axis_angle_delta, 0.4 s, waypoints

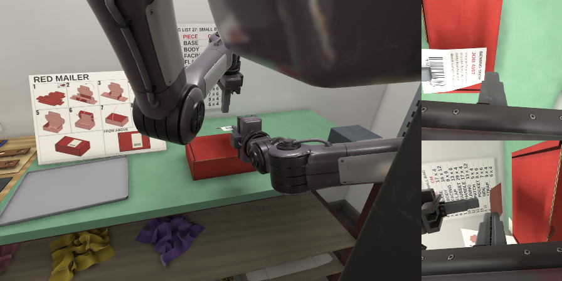R 412 -22 148, 98 -1 -17, -17 0 -98, 0. L 516 -19 174, 14 0 -99, 99 1 14, 0. Base. Camera -144 192 434, 85 -21 -48, -24 -97 0

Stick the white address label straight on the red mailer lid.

right position: 0.2 -0.1 -4.6; rotation: 0.29 -0.95 -0.13 0.9; gripper: 0.0
left position: -0.8 -0.1 -4.7
base: 0.0 0.0 0.0
